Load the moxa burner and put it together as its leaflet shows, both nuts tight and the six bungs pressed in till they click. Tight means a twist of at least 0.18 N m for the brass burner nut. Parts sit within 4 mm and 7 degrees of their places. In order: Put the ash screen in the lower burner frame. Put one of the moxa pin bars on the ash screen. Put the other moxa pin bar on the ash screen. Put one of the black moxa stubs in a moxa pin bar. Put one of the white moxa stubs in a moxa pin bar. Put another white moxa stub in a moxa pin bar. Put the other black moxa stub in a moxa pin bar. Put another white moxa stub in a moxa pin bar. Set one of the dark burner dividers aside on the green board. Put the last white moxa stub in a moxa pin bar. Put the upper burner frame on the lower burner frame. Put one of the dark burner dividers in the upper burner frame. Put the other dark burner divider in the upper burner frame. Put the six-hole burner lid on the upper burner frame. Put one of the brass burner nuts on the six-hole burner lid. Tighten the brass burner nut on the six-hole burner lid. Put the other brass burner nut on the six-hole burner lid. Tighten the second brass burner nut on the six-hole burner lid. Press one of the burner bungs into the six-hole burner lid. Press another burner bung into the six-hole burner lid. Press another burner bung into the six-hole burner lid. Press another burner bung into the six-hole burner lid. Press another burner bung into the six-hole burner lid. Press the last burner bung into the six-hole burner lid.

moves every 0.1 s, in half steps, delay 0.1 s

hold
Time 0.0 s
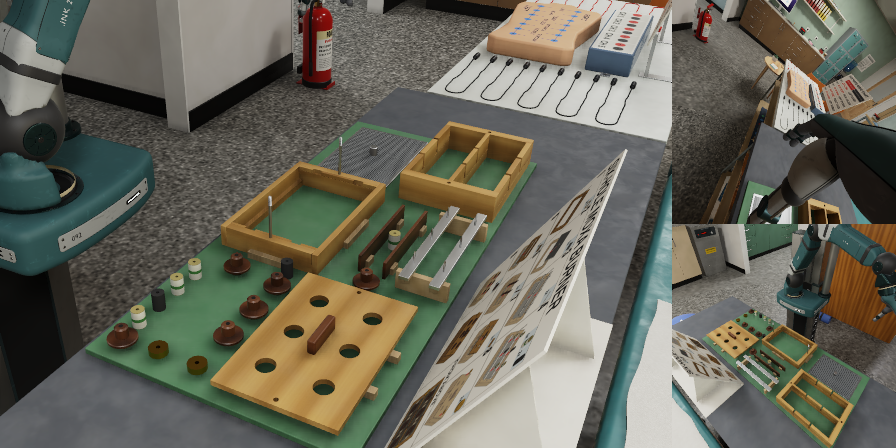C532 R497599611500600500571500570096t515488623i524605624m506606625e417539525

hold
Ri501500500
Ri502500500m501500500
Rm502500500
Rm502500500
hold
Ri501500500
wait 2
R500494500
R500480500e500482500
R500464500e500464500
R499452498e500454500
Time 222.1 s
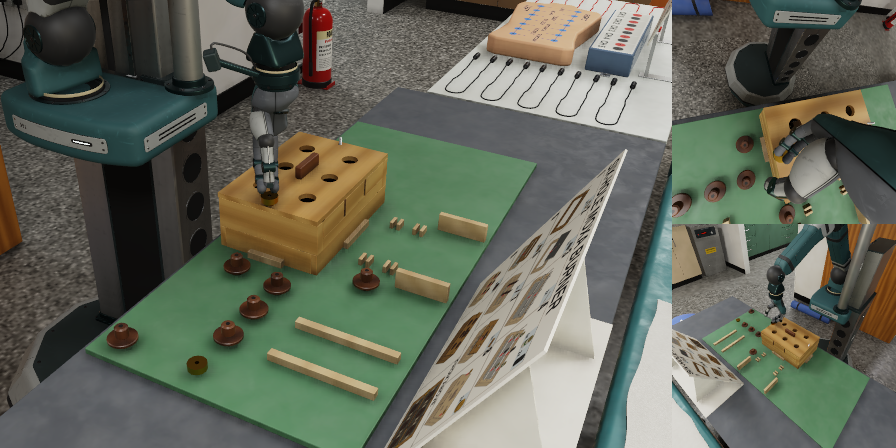C532 R480626483515580441481560577031t515524624i524570626m506569625e419528540

R502516501500432500500
R501526502500476500500
R500520500500496500500
hold
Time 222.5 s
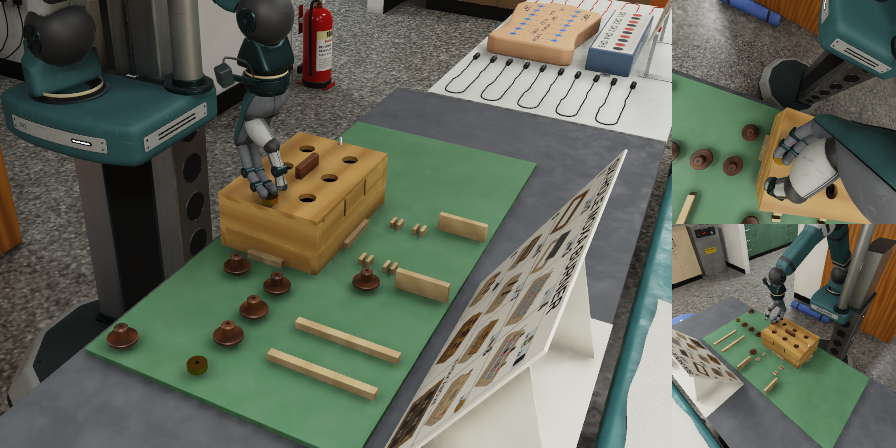C532 R481629484537580453451560563026t515524624i524565625m506566624e417527540

Rm501505502
Ri500507501m501507502
R503512497500510500500i500508501
R501512496500550500500i500509502m501508503
R499512496500594500500i501510502m501509503
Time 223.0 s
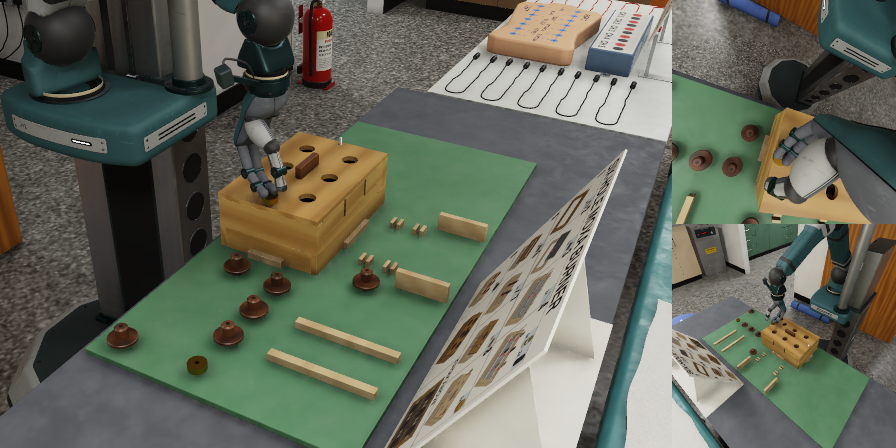C532 R481629484536580452452560564026t515524624i523565624m506565623e418527540

R499512496499616498500m501510504
R497512497499620498500i501511502m501511504
R495512497500622500500i501511502m501511504
R495514497500622500500i501512502m501512504
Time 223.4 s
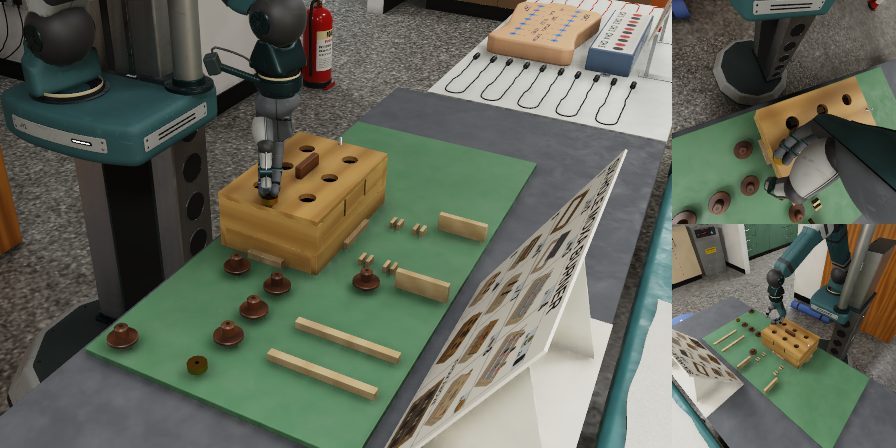C532 R479629484492580440510560579027t515524624i523566624m506566624e421529538

R496514499500620500500i502512502
R496514499500620500500m501512504
R496514501500622500500i502513502m501513504
R496514501500622500500m500513504
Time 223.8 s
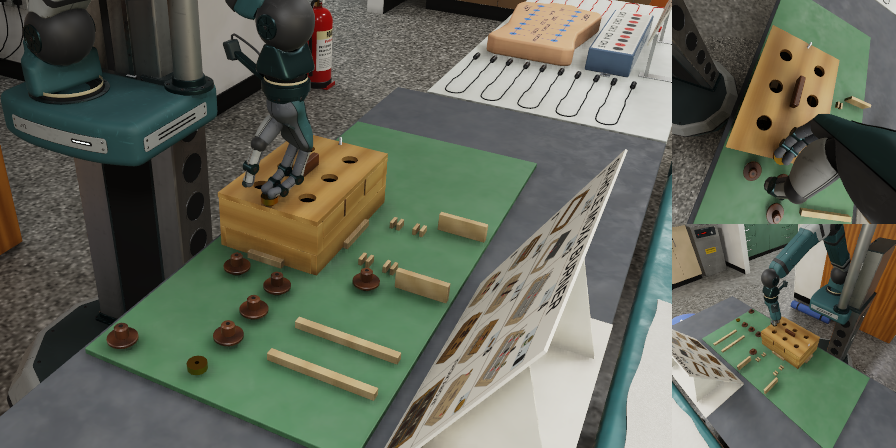C532 R477629485449580468568560542028t515524624i523567625m507567624e423531536

R496514501502622501500i502514502
R497516503502622501500m500514504
R499516502502622501500
R499516502502622501500i502514502
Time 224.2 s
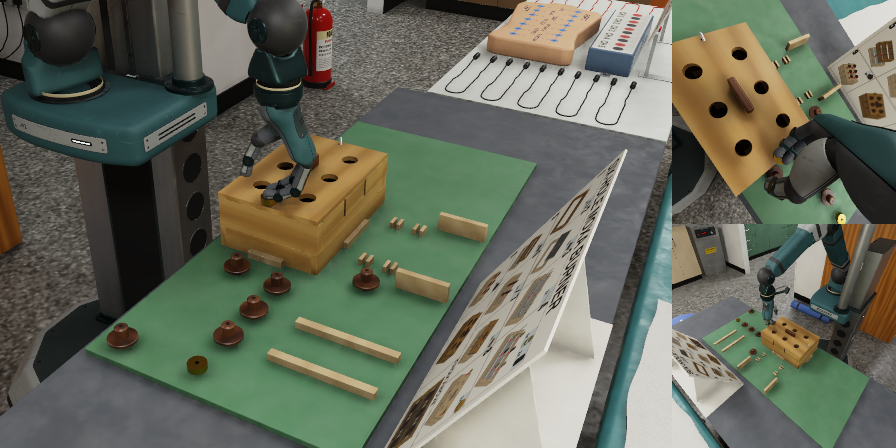C532 R477629488444580519576560473028t515524624i523567625m507567625e422532534

R501516502502622501500m500514503
R501516502502622501500i502515501m500515503
R500516500502622501500
R500516500502622501500
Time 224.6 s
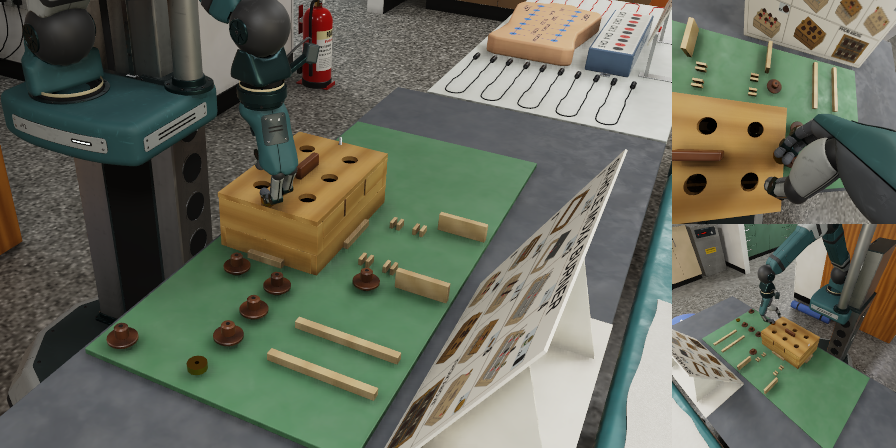C532 R479629490480580556527559424029t515524624i523568625m507568625e419530534

R500516500502622501500i502515502m500515504
R502516499502620501500
R502516499502622501500m499516504
R502516499502622501500i503515502
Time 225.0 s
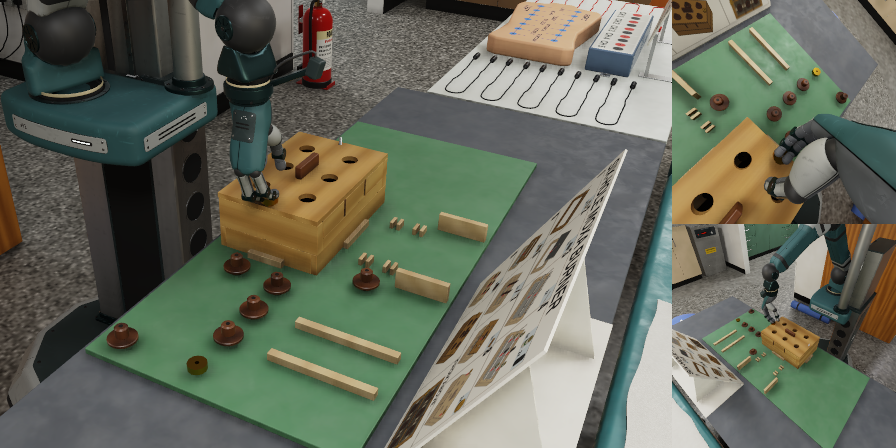C532 R482628489532580551459560431030t515524624i523569625m507568625e416527537

R501518498502622501500
R499518498502620501500
R499518498502622501500
R499518498502614501500m500515503
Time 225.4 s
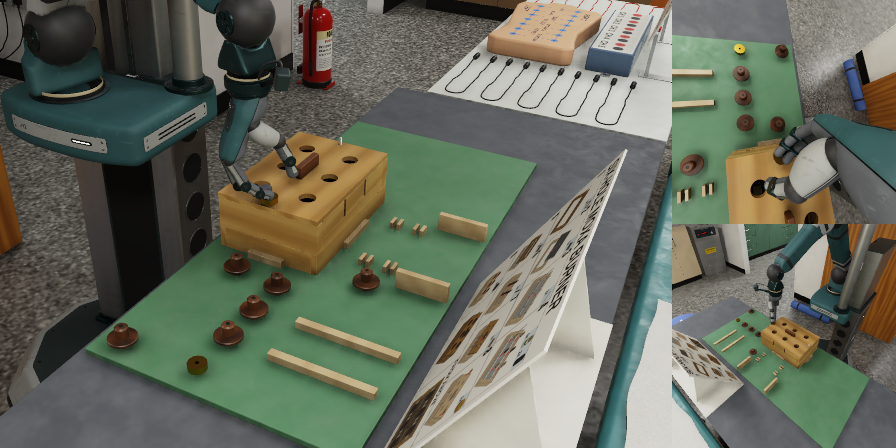C532 R483628487560579508421561489030t515524624i524569626m506569625e415526540

R499518498502572501500
Rm501515503
hold
R500518500500502500500
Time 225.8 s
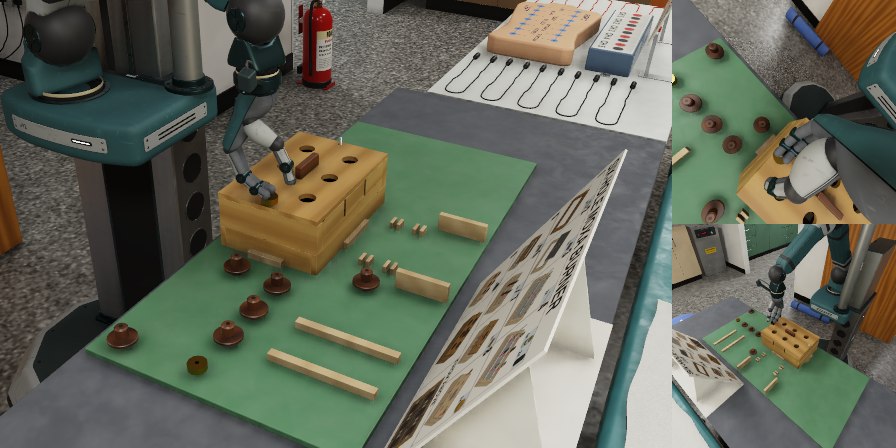C532 R482628485555580476427560531030t515524624i524569626m506570625e416526540

hold
R500516500
R500504500
R500492500500492500500
R501492502500452500500i502513500
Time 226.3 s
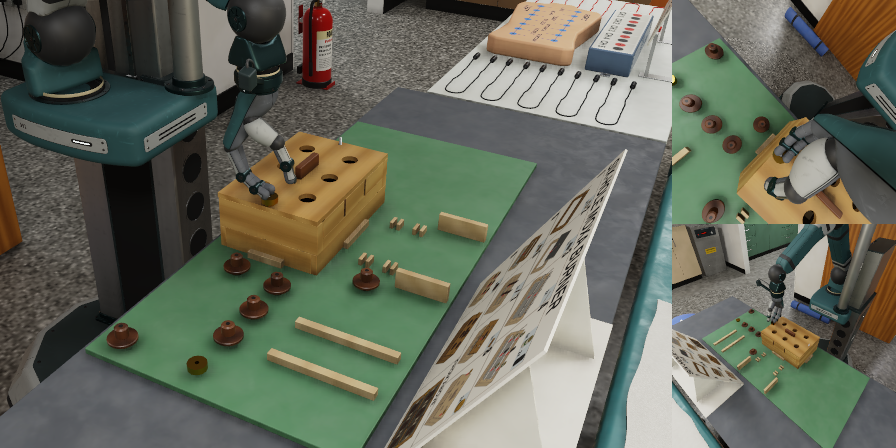C532 R483627485555580477426560531034t515524624i525573626m506574627e416526540

R501498502500408500500i501509500m501507501
R499502502500386500500i500503500
R499504502500382500500i500502500m500502501
R499504502500382500500i500501500m500500501
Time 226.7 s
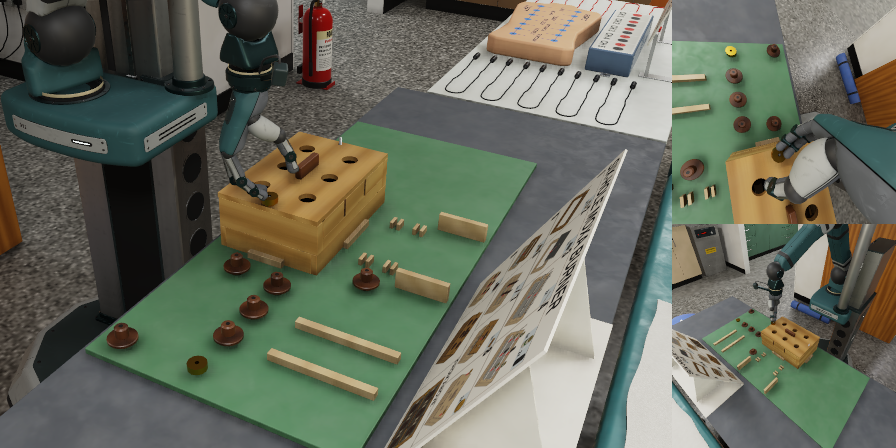C532 R483626488557580517423560478042t515524624i525580627m507581628e414526540

R499504502499382498500i500499499m500498500
R499504502499382498500i500497500m500496500
R499502502499380498500i500496499m500495499
R496502501500380500500i499494500m500494499
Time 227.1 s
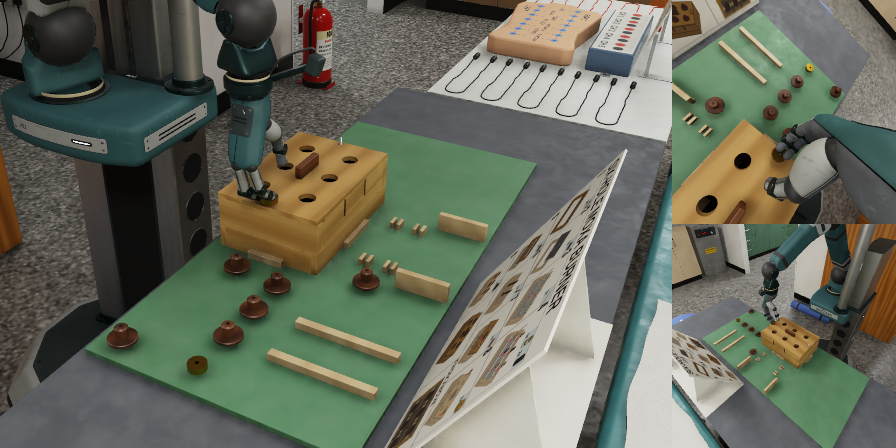C532 R481627490523580556469560427038t515524624i525578626m507577628e415527537

R494500502500382500500i499492499m500494497
R496500499500382500500
R496500499500380500500
R496500499500382500500m500499500
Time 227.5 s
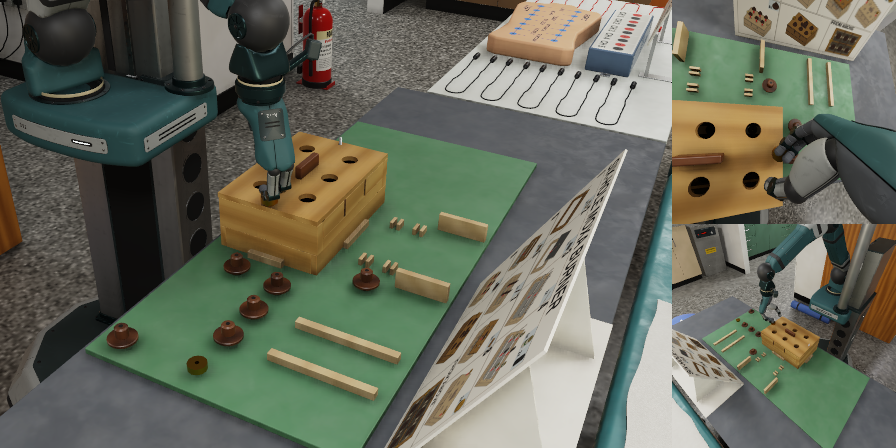C532 R478627490472580553537560430031t515524624i524570625m507570625e419530534

R495500497500382500500
R497500497500382500500
R499500496500382500500
R499500496500380500500
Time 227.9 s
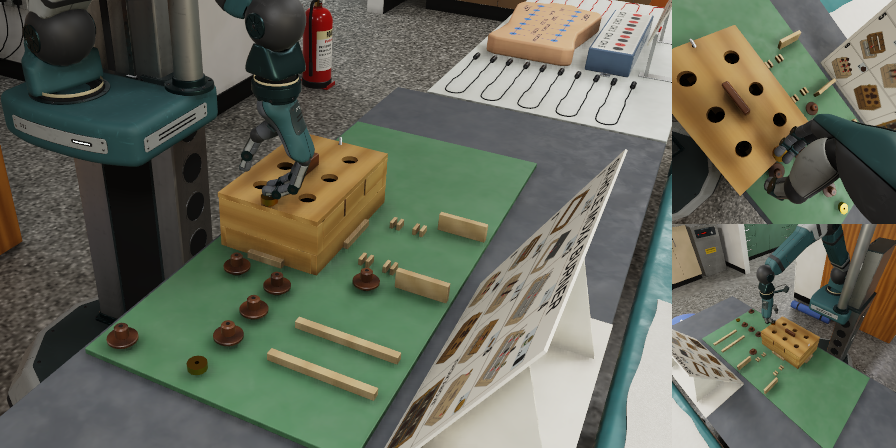C532 R476627488441580512578560485030t515524624i524569625m507569625e421531534

R499500496500380500500
R501500496500382500500
R501500496500382500500
R501500498500382500500
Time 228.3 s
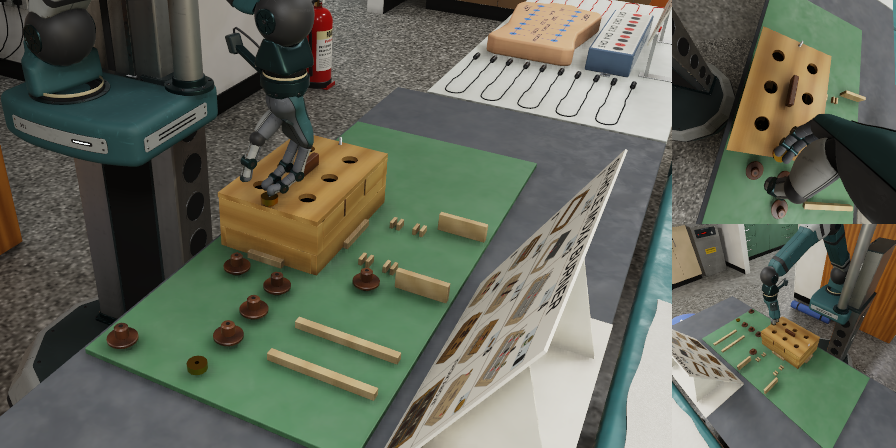C532 R477627485454580461561560551030t515524624i524569625m507569625e422531536

R503500497500382500500
R504500499500382500500
R504500499500382500500
R504500501500382500500
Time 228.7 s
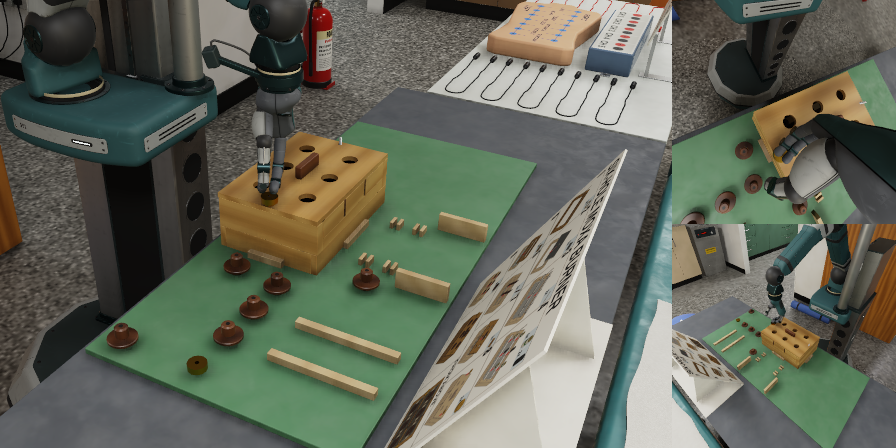C532 R479627483501580440499560580030t515524624i524569625m507569625e420528539

R504502501501388502500
R502514501500430500500
R500528500500474500500
R500522500
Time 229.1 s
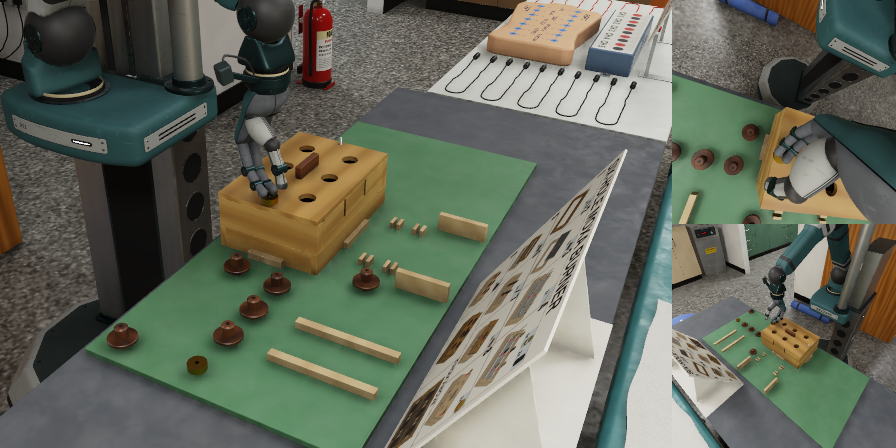C532 R481629484537580452451560563029t515524624i524568625m507568625e417527540

Ri500503501
Rm500506502
Ri500506502m500508503
R503512497500510500500i500507502m500509503
R501512496500552500500i501508502m500510503
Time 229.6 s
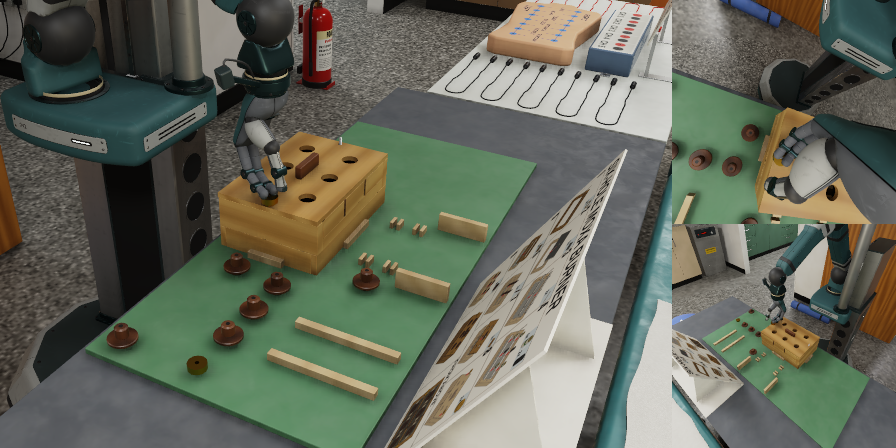C532 R481629484537580453450560563025t515524624i523565624m506564623e418527540

R499512496499596498500i501509502m500511503
R499512496498616499500i501510502m500511503
R497512497500620500500i502510502m500512503
R497514497500620500500i502511502
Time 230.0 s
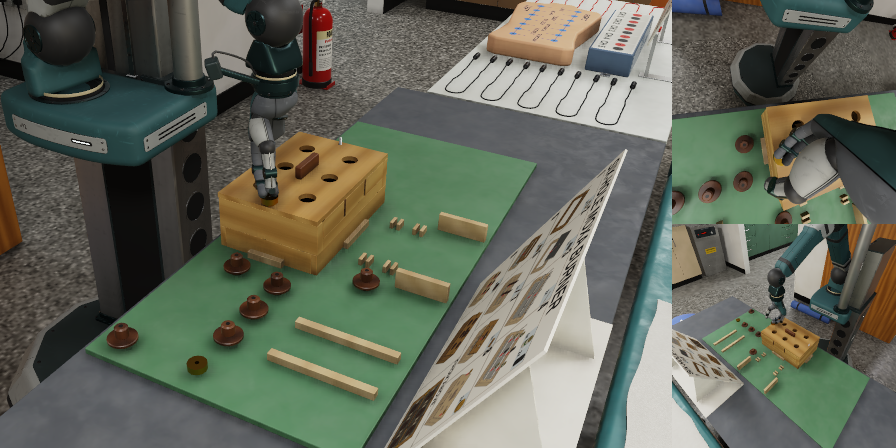C532 R480629484505580440493560580027t515524624i523566625m506566624e420528539

R498514499500622500500m500512503
R496514499500622500500i502511502m500512504
R496514499500620500500i502512502m500513504
R496514501500622500500i502512502
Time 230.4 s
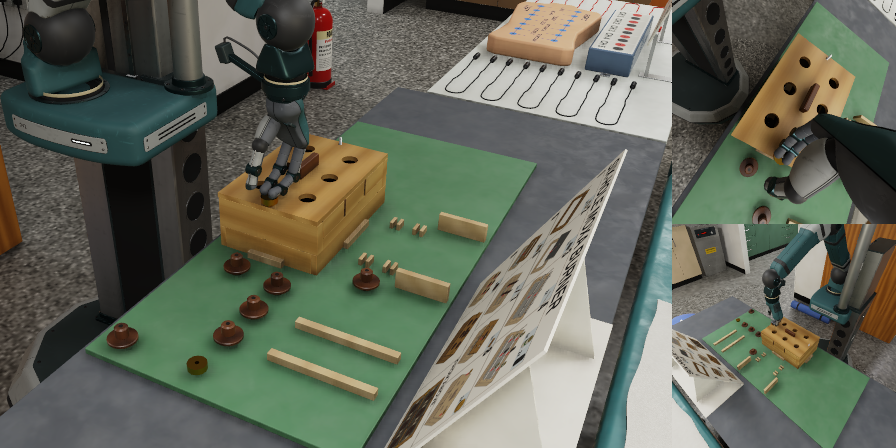C532 R477629485457580458557560556028t515524624i523567625m506567624e423531536

R496516501500622500500i502513502m500513504
R496516501500622500500m500513504
R496516501500622500500i503513502m500514504
R499516502502622501500i503514502
